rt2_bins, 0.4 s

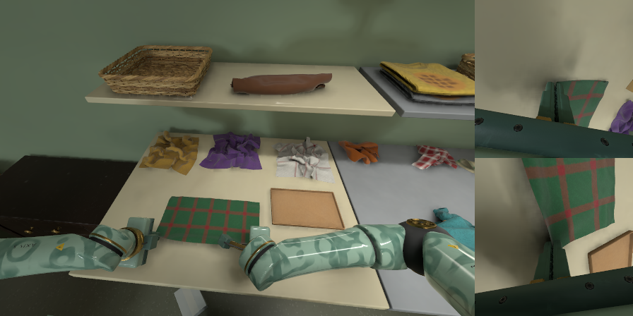R 335 -27 842, 45 1 -89, 89 1 45, 2. L 329 279 839, 45 0 -89, 89 1 45, 2. Base. Head 6 46. Camera 134 8 1409, 69 7 -72, 10 -99 0

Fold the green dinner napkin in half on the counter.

0 125 128 127 128 127 128 248 125 128 127 127 127 128 248 128 128 128 128 128
